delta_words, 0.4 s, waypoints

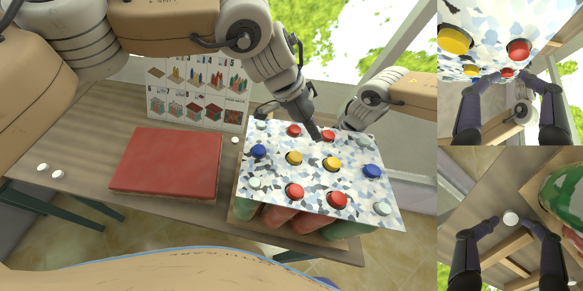R 384 561 346, 0 100 0, -84 0 -54, 38, tips 0 -27 146, 0 27 147. L 225 330 284, 64 77 4, -6 0 100, 30, tips 0 23 146, 0 -23 147. Base. Head 7 55. Camera 1385, 0 82 57, 100 0 0

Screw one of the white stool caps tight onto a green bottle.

R down 9 tipaway 0 close 15t500508500i500492500 L up 1 near 1 open 1t500500500i500500500 B500500500
